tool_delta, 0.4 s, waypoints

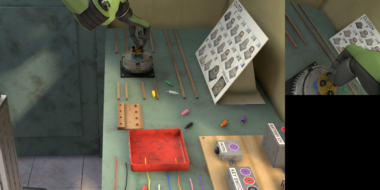R 15 707 1532, 11 98 -17, 92 -4 39, 0, tips 15 37 124, 17 56 125, 7 44 66, -10 41 58. Base. Camera 814, 2 53 85, 100 -3 0

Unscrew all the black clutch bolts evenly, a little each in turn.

R500500502477476426500t502520492i502483493m500501496r500501498 B500500500
